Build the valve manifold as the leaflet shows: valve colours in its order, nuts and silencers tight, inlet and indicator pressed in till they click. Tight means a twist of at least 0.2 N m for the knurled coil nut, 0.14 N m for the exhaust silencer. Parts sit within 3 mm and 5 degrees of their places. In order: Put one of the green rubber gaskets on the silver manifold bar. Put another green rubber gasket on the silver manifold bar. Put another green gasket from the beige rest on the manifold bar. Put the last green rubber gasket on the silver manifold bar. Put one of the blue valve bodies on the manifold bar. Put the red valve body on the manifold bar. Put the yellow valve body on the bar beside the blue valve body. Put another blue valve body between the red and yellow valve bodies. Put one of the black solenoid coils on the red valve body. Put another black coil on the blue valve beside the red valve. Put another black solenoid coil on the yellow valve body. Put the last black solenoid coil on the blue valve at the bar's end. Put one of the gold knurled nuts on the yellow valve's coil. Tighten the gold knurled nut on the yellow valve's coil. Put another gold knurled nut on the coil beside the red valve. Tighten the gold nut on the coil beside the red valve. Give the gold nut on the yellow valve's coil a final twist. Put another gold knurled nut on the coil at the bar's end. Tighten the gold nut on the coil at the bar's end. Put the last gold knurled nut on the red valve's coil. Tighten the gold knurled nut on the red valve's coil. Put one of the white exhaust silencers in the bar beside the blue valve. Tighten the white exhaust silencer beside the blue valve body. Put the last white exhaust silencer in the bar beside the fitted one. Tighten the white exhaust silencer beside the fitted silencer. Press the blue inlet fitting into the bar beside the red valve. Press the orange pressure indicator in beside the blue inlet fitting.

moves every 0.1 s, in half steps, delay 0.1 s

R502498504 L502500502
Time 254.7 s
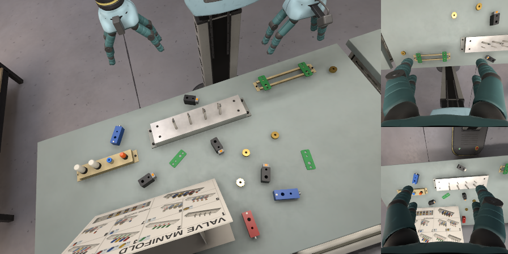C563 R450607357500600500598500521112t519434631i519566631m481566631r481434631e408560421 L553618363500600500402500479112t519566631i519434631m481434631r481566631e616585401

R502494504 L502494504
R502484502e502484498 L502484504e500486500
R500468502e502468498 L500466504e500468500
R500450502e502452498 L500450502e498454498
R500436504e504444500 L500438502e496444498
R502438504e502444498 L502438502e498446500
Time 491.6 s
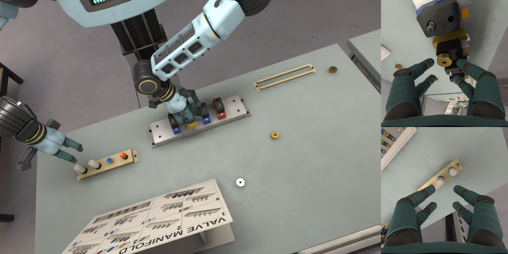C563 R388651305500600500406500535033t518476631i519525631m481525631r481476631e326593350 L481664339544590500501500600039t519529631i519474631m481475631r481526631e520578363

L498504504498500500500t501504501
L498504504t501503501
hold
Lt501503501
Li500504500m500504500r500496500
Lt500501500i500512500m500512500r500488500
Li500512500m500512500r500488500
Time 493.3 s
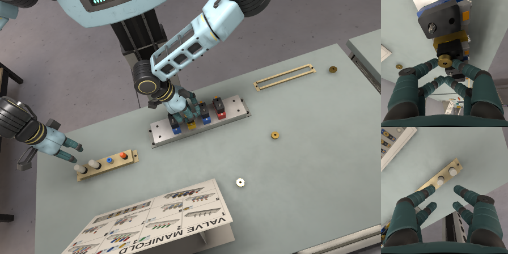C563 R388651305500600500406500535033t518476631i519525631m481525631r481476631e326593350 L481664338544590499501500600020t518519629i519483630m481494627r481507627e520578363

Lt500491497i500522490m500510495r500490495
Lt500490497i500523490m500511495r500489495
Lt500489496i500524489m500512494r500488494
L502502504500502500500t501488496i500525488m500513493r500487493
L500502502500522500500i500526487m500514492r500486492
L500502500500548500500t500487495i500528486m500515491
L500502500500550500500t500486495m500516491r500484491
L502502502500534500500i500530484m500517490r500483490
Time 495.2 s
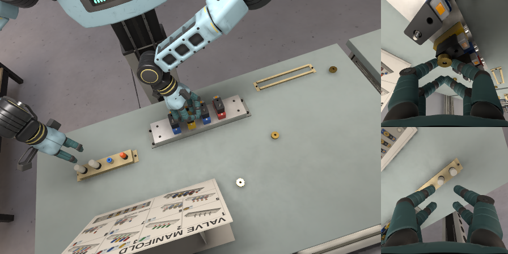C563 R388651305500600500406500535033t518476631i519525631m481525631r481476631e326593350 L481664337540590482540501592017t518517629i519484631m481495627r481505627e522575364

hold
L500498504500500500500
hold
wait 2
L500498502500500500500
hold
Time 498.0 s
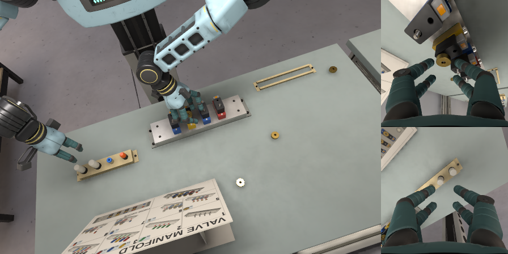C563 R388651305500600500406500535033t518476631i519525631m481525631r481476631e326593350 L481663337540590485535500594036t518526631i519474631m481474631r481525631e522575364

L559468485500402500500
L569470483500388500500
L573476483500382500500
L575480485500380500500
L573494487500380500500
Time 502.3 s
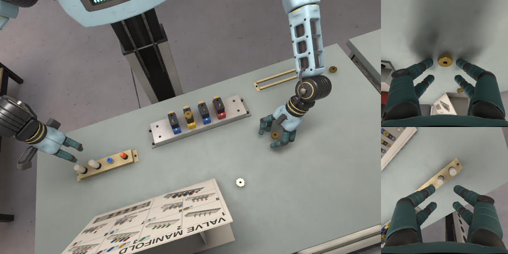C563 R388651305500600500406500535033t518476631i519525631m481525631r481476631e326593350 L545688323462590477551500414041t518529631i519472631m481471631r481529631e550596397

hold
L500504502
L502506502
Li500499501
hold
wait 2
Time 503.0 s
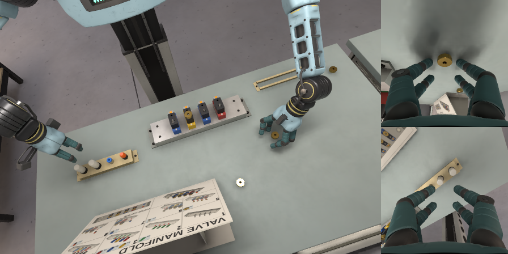C563 R388651305500600500406500535033t518476631i519525631m481525631r481476631e326593350 L545688323462590478552500414041t518529631i519471631m481471631r481529631e550596397

hold
L502508502
hold
L502510504498500498500
hold
hold
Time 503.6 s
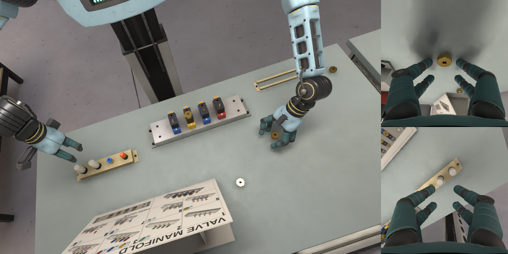C563 R387651305500600500406500535033t518476631i519525631m481525631r481476631e326593350 L545688323463590478552500414042t518529631i519471631m481471631r481529631e550596397

hold
L502508502t500489500i500511500m500512500r500488500
hold
L500504502498500500500t500489500i500512500m500512500r500488500
L500496502498498500500t500496500i500512500m500505500r500495500
L486478505498488500500t500496500i500513499m500505500r500495500
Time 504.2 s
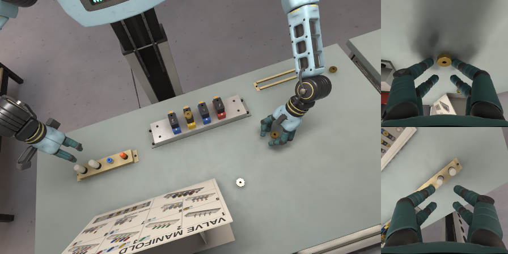C563 R387651305500600500406500535033t518476631i519525631m481525631r481476631e326593350 L545688323463590478552501415029t518518631i519473632m481482631r481518631e550596397

L462450512498472498500t500499500i500502499m500503499r500497499e534444545
L431424523498452498500t500494498i500503498m500507497r500493497
L404408536498436500500t500492497i500506497m500509496r500491496
L384404541498426502500t500492497i500510496m500510496r500489496
L374404540500420504500t500494498i500510497m500509497r500491497e518454555
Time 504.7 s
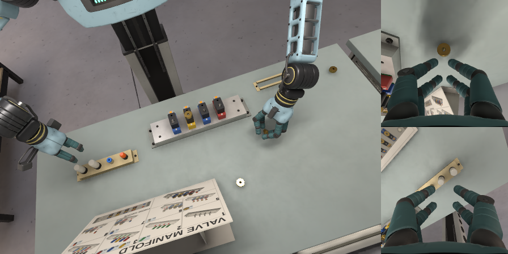C563 R388651305500600500406500535033t518476631i519525631m481525631r481476631e326593350 L537678325471591470571499429014t518512629i519482630m481490629r481510629e556585406

L500500500500500500500t500503502i500500502m500494503r500506503e500500498
Li500498503
Lt500504502i500496502m500497502r500503502
Lt500498500i500504499m500505499r500495499
L506500502t500493498i500509497m500511496r500489496
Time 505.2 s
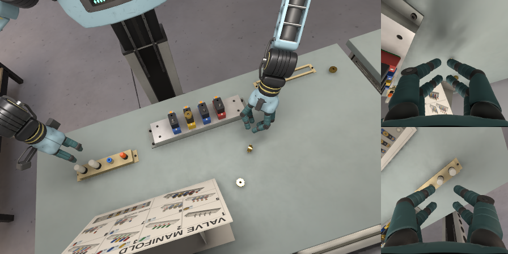C563 R388651305500600500406500535033t518476631i519525631m481525631r481476631e326594350 L531673327475591466579499439010t518512630i519486630m481489630r481511630e557582409

Lt500501501i500499501m500497501r500503501
Li500497502
Li500496502
hold
hold
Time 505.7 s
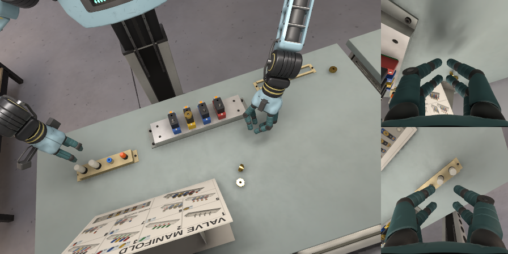C563 R388651305500600500406500535033t518476631i519525631m481525631r481476631e326593350 L532673327475591466578499438008t518512631i519487631m481488631r481512631e557582409

hold
hold
hold
L498496502t500501500i500499500m500499500r500501500
L498484502t500513500i500487500m500487500r500513500
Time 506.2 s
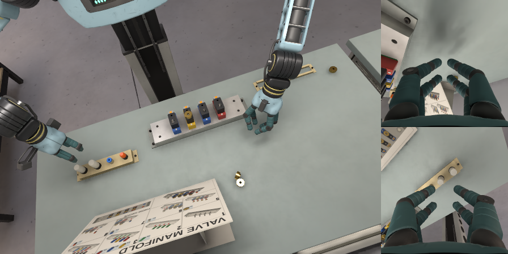C563 R388651305500600500406500535033t518476631i519525631m481525631r481476631e326593350 L532674327475591466578499438009t518512631i519487631m481487631r481513631e557582409

L498464502t500516500i500484500m500484500r500516500
L500436502
L498416502
L498418502
L498434502
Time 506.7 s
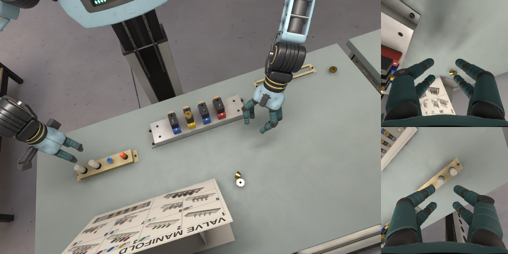C563 R388651305500600500406500535033t518476631i519525631m481525631r481476631e326593350 L532665327475591466578498438040t518528631i519472631m481472631r481528631e558579413

L498460502r500501500
hold
hold
hold
hold
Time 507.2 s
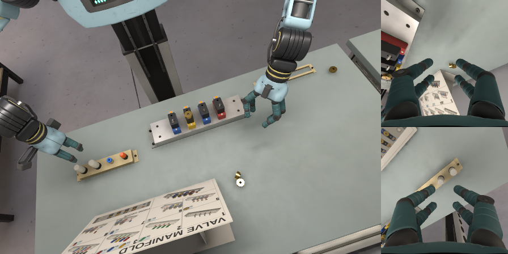C563 R388651305500600500406500535033t518476631i519525631m481525631r481476631e326594350 L532656327475591466578499438041t518529631i519471631m481471631r481529631e559577416

L493510482500488500500
L484522459500474500500
L473544423500452500500
L461558396498434502500
L454570374498422502500
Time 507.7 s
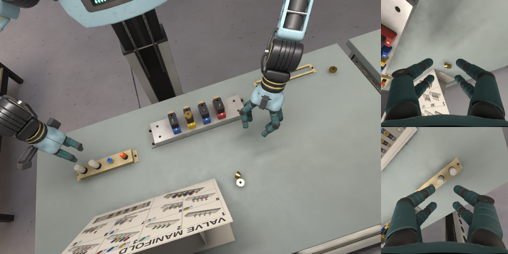C563 R388651305500600500406500535033t518476631i519525631m481525631r481476631e326594350 L529661319481591463588499452041t518529631i519471631m481471631r481529631e558577409

L450572366496416502500
L450572366496416500500e397548354
L450568370496418498500
L457556392496432498500
L466542419496448498500
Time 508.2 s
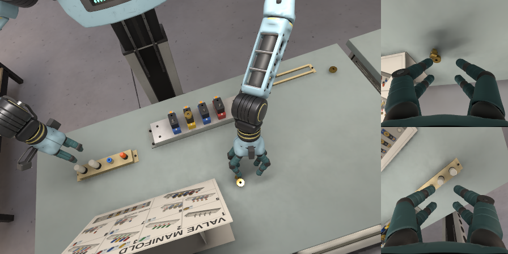C563 R388651305500600500406500535033t518476631i519525631m481525631r481476631e326593350 L520677291504591459600500509041t518529631i519471631m481471631r481529631e541586379

L480522455494468498500
hold
hold
hold
L502500502500500500500
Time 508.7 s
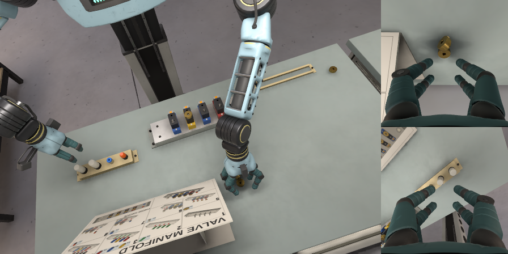C563 R388651305500600500406500535033t518476631i519525631m481525631r481476631e326593350 L517681282512590458596500527041t518529631i519471631m481471631r481529631e527592370

L500500502
hold
L500500504
L500508504
L500520504498500502500
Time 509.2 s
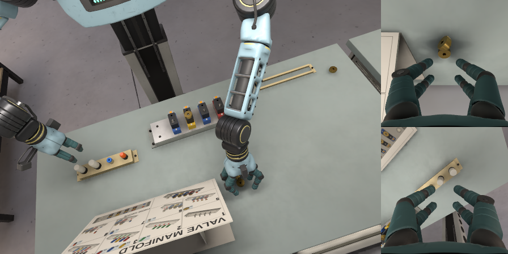C563 R388651305500600500406500535033t518476631i519525631m481525631r481476631e326593350 L516681282512590458596499527041t518529631i519471631m481471631r481529631e527593370

L498526504
L498528504
L500520502
L500516504
hold
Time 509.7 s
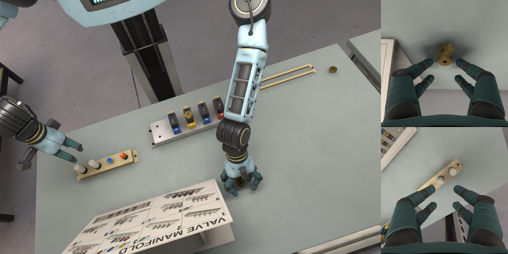C563 R388651305500600500406500535033t518476631i519525631m481525631r481476631e326593350 L516686282511590458596501527041t518529631i519471631m481471631r481529631e525596370

L500502504
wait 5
L502498504
hold
hold
hold
Lt500494500i500506500m500506500r500494500
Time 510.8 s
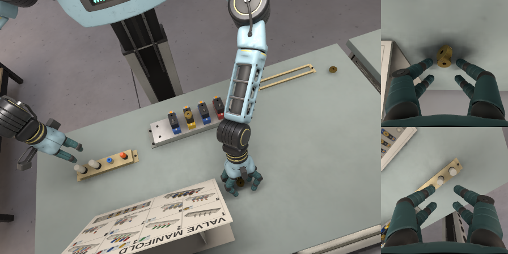C563 R388651305500600500406500535033t518476631i519525631m481525631r481476631e326593350 L516687282511590458596501527041t518529631i519471631m481471631r481529631e524597370

Lt500488500i500512500m500512500r500488500
Lt500488500i500512500m500512500r500488500
Lt500494500r500491500
Lt500497498i500505498m500504498r500495498
Lt500494497i500510496m500507497r500493497
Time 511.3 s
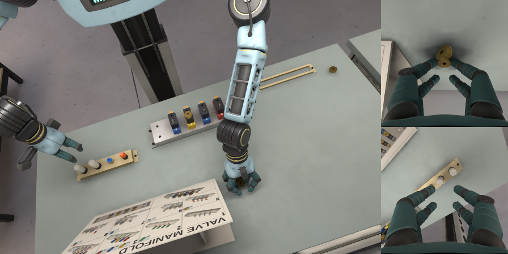C563 R388651305500600500406500535033t518476631i519525631m481525631r481476631e326593350 L516687282511590458596501527022t518519632i519480632m481483631r481517631e524597370

Lt500492497i500513495m500509496r500491496
Li500512496
Lt500491497i500513496m500506498r500494498
Lr500497499
hold
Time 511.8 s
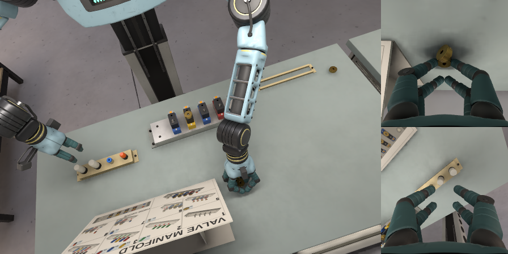C563 R388651305500600500406500535033t518476631i519525631m481525631r481476631e326593350 L517687282512590458596501527020t518518631i519481631m481492627r481507627e524597370

hold
L500494504
L500490504
L500480504
L500470506
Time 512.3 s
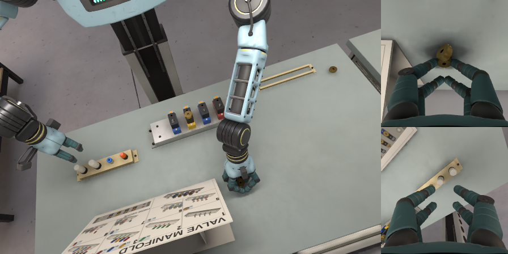C563 R388651305500600500406500535033t518476631i519525631m481525631r481476631e326593350 L516686282512590458596501527020t518518630i519481631m481493627r481507627e524596370

L495450518
L485432533
L477412557500502500500e561428525
L467402578502504500500e568424539
L458406596502504500500e566430549
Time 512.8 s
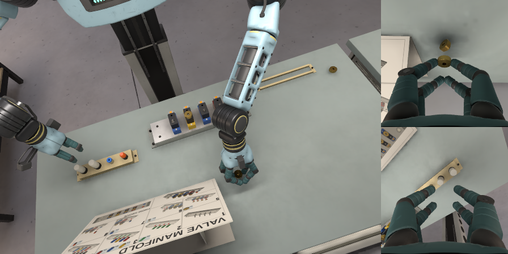C563 R388651305500600500406500535033t518476631i519525631m481525631r481476631e326593350 L514674288512590457596500527020t518518630i519481631m481493627r481507627e533588372

L453418608502504500500
L447442618502506500500e553480558
L444464627e549514564
L440478633502506502500e541532562
L440486635e533550563
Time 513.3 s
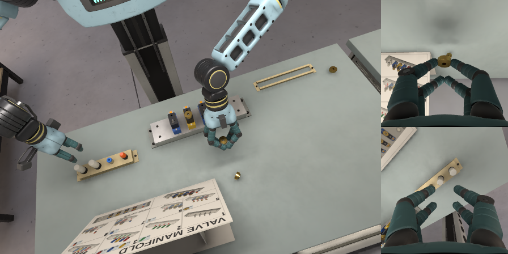C563 R388651305500600500406500535033t518476631i519525631m481525631r481476631e326593350 L503660312510590457597500523020t518517630i519481631m481493627r481507627e546579384

L440490633502504500500e525554557
L445496623502504500500e516566555
L458500594e508562546
L473504565500502500500e504548534
L486504535e499530518
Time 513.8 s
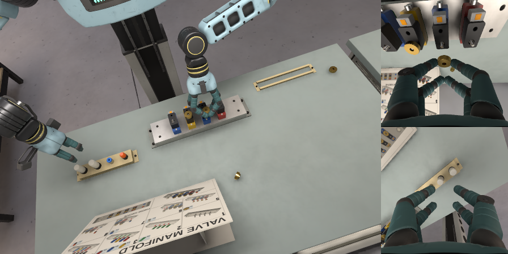C563 R388651305500600500406500535033t518476631i519525631m481525631r481476631e326593350 L492658337509590457598500520020t518517630i519481631m481493627r481507627e552590397

hold
hold
hold
hold
L500502504
L500506504496502500500
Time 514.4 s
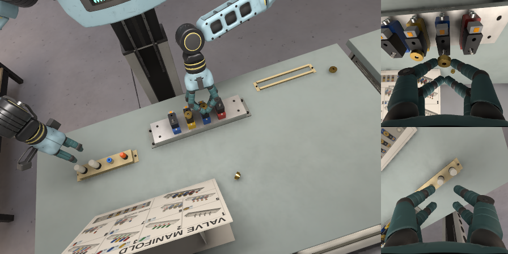C563 R388651305500600500406500535033t518476631i519525631m481525631r481476631e326593350 L491659339509590457598500520020t518517630i519481631m481493627r481507627e552594399

L498510504494502500500e501516512
L498512502
L500514502t500492498i500514495m500501500
L500514502
L500514502
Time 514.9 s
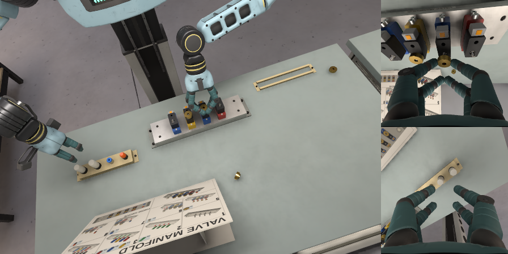C563 R388651305500600500406500535033t518476631i519525631m481525631r481476631e326593350 L491661339508589455598500519020t518518631i519481631m481493627r481507627e551596401

L500514502
hold
L500500502
hold
hold
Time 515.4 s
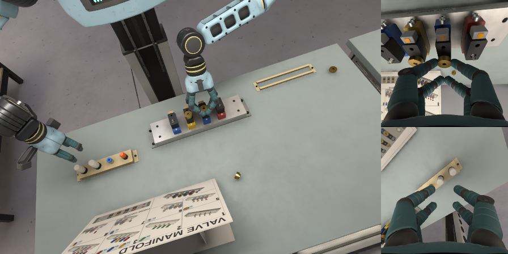C563 R388651305500600500406500535033t518476631i519525631m481525631r481476631e326593350 L491662340508589455598500519020t518518631i519482631m481493627r481507627e551597401

hold
hold
hold
L500500502500508500500
L496500502500548500500
L492500502500592500500
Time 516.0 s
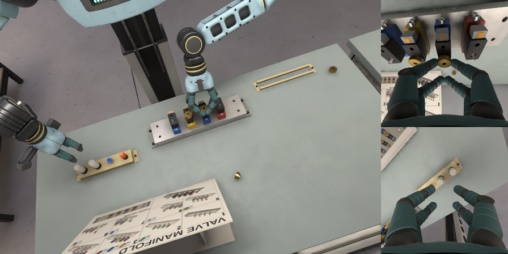C563 R388651305500600500406500535033t518476631i519525631m481525631r481476631e326593350 L491662340507589455599500517020t518518631i519481631m481493627r481507627e551597401

L488500505500628502500
L488500509500640502500e524446535
L488500509498644502500e514448509
L490500508498644502500e503462484
L490498510498644502500
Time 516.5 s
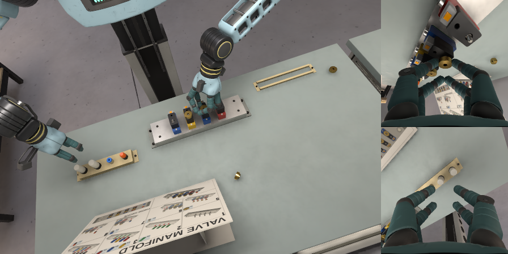C563 R388651305500600500406500535033t518476631i519525631m481525631r481476631e326593350 L488663341469589468572501431020t518519631i519483630m481493627r481507627e556588409

L492498510500644502500
L493498512500644502500
L495498514500646502500i500511496
L495498516502646502500
L497498516502646502500
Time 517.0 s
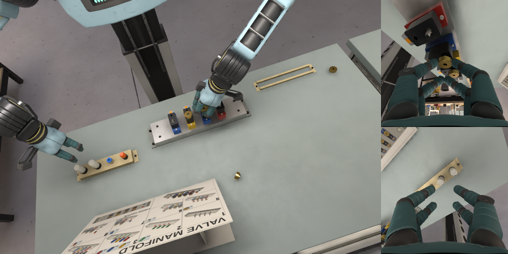C563 R388651305500600500406500535033t518476631i519525631m481525631r481476631e326593350 L487663344456589511476500403020t518519631i519483630m481493627r481507627e553586398

L501498516502646500500
L503498516500646500500e434500411
L505498516500646498500e434492419
L507498514502646498500e435492429
L508500510502646498500e439492441
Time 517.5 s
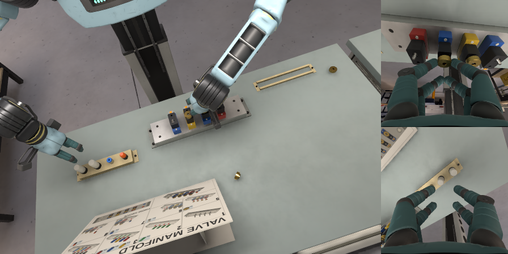C563 R388651305500600500406500535033t518476631i519525631m481525631r481476631e326593350 L489663346488589544403500474020t519518631i519481631m481493627r481507627e541587380

L510500506502646498500e446488450
L512498503500646498500e456480460
L512498501500646498500
L510498498500646498500
L508498496500646498500
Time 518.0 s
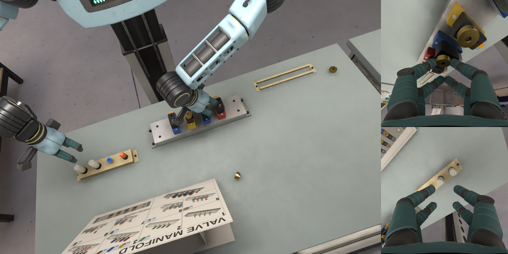C563 R388651305500600500406500535033t518476631i519525631m481525631r481476631e326593350 L492663346533589532431500572020t518516631i519479631m481493627r481507627e531584371

L506498494500646498500
L504498492500646498500
L500498490500646498500
L498498492500638500500t500494498i500516495
L498498496500598500500
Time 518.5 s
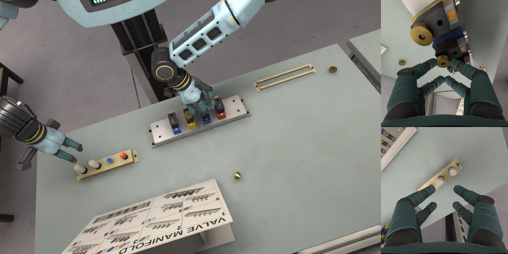C563 R388651305500600500406500535033t518476631i519525631m481525631r481476631e326593350 L493663342544589486530501596020t518516631i519480631m481493627r481507627e532577370

L498498500500552500500
hold
hold
hold
L498500504502498502500t500495499i500511497
L498502504504488504500t500498500i500504499r500499500
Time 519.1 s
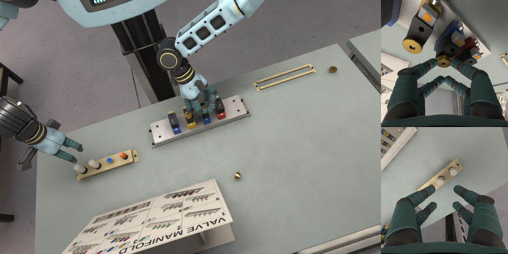C563 R388651305500600500406500535033t518476631i519525631m481525631r481476631e326593350 L493663341537589473559500581020t518517631i519480631m481493627r481507627e535573373

L500500506504452506500t500501500i500499500m500499500r500501500
L502498510502412504500t500503499i500497500m500497500r500503500
L503496512500380502500t500505500i500495500m500494501r500505501
L501498512500366500500t500508500i500492500m500487503r500513503
L499500514500362500500i500494500m500486503r500514503
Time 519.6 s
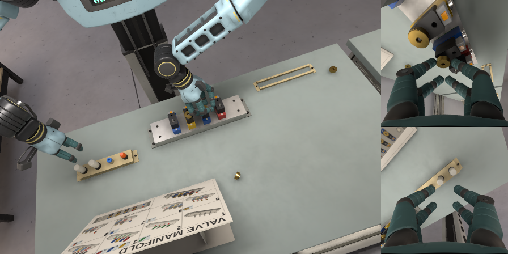C563 R388651305500600500406500535033t518476631i519525631m481525631r481476631e326593350 L493663343542590491521500598027t518520631i519477631m481490628r481510627e533576371

L499500514500360500500i500499500m500488502r500512502e494530498
L497500514500360500500r500507501e502522504
L495498512500362500500m500496501r500504501e513524513
L492498508500362500500e521526521
L492500508500362500500e531524531
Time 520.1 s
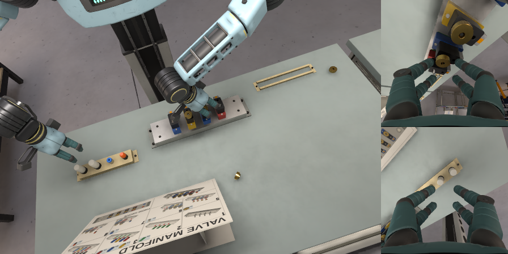C563 R388651305500600500406500535033t518476631i519525631m481525631r481476631e326593350 L492663346533590529434500575037t518526631i519473631m481476630r481524630e532583371

L492500504500360500500m500499500r500501500e540516538
L492500504500360500500
L490500500500362500500
L490500498500362500500
L492500496500362500500
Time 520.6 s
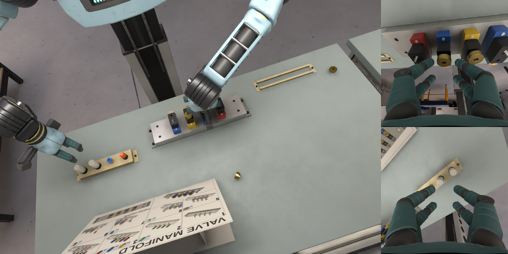C563 R388651305500600500406500535033t518476631i519525631m481525631r481476631e326593350 L489663347488590542404500473037t518527631i519473631m481474631r481526631e541587379

L494498494500360500500
L496498494498360500500e550494580
L498498492498360502500
L498498492498362502500
L500500492500362502500
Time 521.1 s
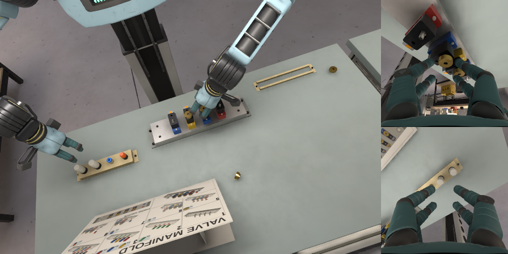C563 R388651305500600500406500535033t518476631i519525631m481525631r481476631e326593350 L487663344459591511474500403037t518527631i519473631m481474631r481526631e552586396

L502498492500362502500
L504498494498360502500
L504500494498360502500e503514520
L506502496498360502500
L508502496498360500500
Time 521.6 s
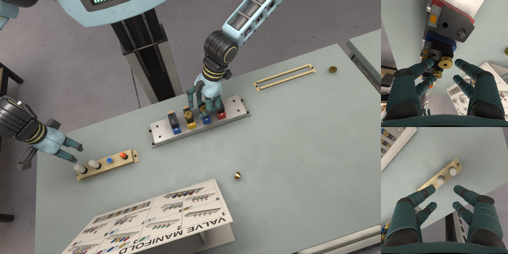C563 R388651305500600500406500535033t518476631i519525631m481525631r481476631e326593350 L488663341469591471569500428037t518527631i519473631m481474631r481526631e556587407

L510500496498366500500e476546461
L506498498498404500500
L504498500498448500500
L502498502
hold
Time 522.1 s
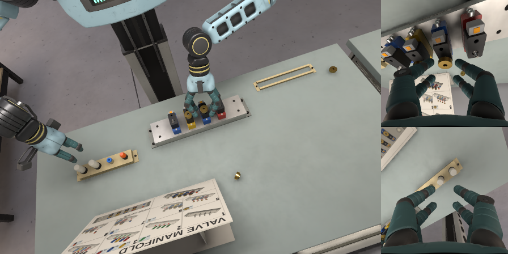C563 R388651305500600500406500535033t518476631i519525631m481525631r481476631e326593350 L490663340499590457600501499037t518527631i519473631m481474631r481526631e553594402

hold
L502498502t500494500i500507500m500506500r500494500
L502496500498504498500t500488500i500513500m500512500r500488500
L500496500498512498500t500488500i500513500m500512500
L498498500498526498500t500498500i500504499m500503500r500497500
